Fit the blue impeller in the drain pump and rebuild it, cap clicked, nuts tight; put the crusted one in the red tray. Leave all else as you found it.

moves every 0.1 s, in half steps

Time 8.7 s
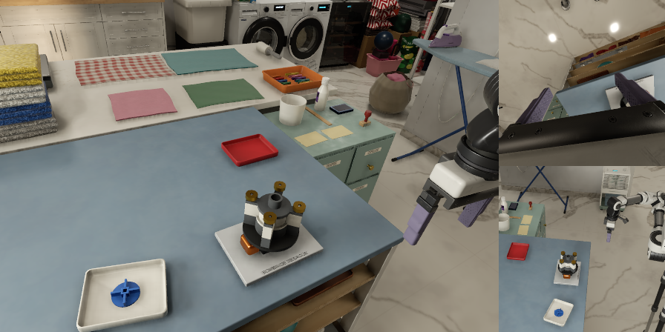C536 R580592339500600500407500463110e660554301

hold
R500494500
R500480500e500482500
R500462500e500464500
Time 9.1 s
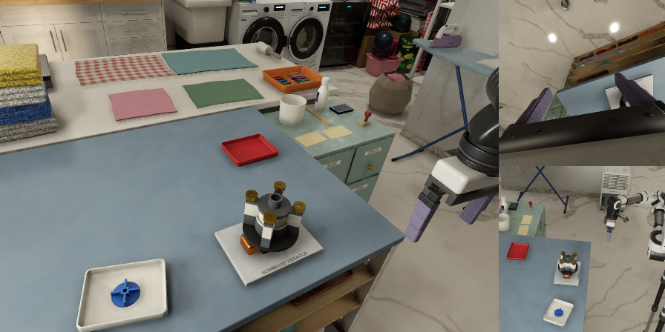C536 R580590339500600500407500463110e660552301

R500450500e500452500
R500450500e500452500
R500456500e500454500
R500470500e502462499
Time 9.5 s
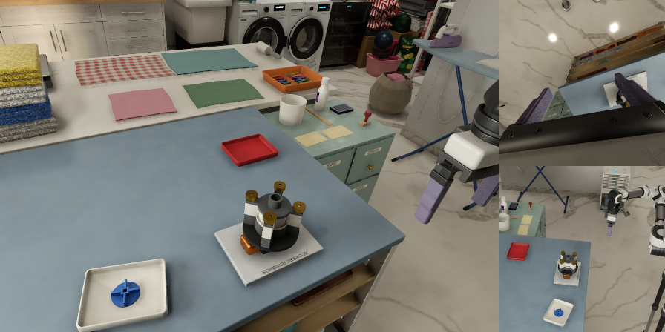C536 R580580339500600500407500463110e660543301

hold
R500498500
hold
hold
hold
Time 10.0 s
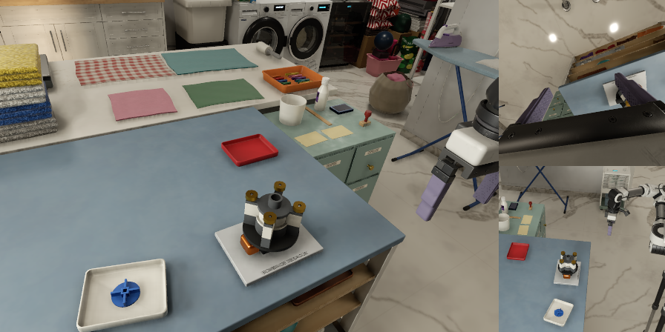C536 R580579339500600500407500463110e660540301

R484490509500494500500
R464478520500490500500
R441466533498486501500
R426458539498486501500
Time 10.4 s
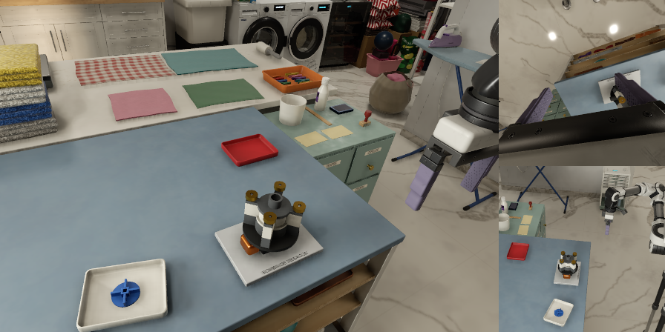C536 R574575343500600500409500458110e655538308

R417452546500486500500
R413450547502486499500e418484579
R414450549502486499500e414490578
R414450549500486500500e410484564
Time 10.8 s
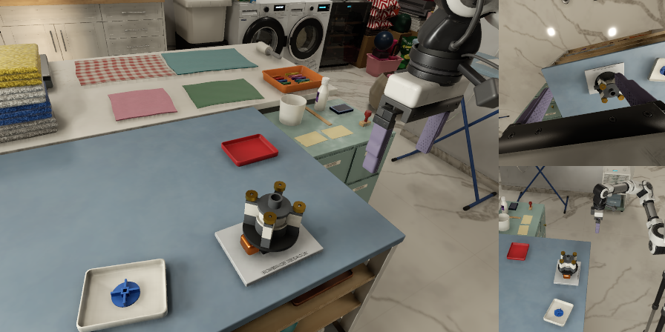C536 R556565352500600500414500449110e638533324

R414450549500488500500e408472549
R413450547501488502500e405474539
R415450546502486501500e400490544
R419454545502486499500e401506546
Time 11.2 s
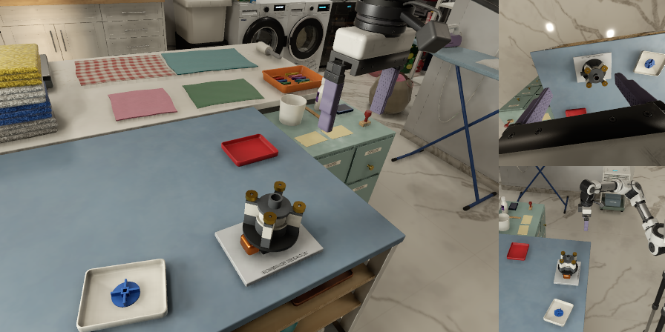C536 R539554361500600499419500441110e619529333

R434464537502486499500e415504536
R451474526502488499500
R475484513
R491494507
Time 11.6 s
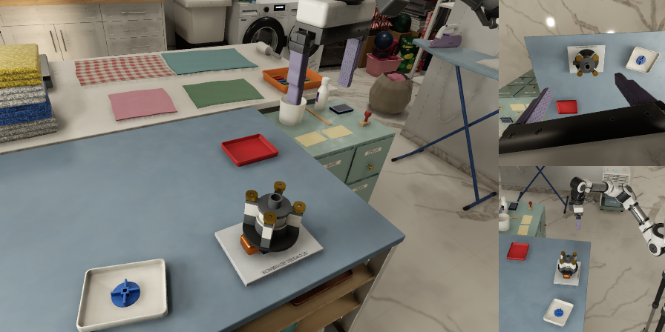C536 R528548367500600500424500435110e605529338

R501500502501500502500
hold
hold
B505496501
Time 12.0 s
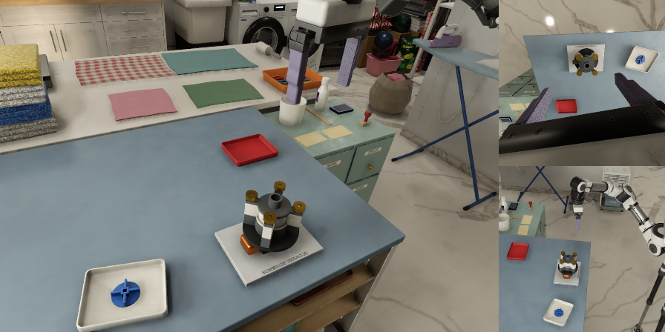C536 R528548367500600500424500434110e605529338

B513489504
B524480507
B533472509
B540466511
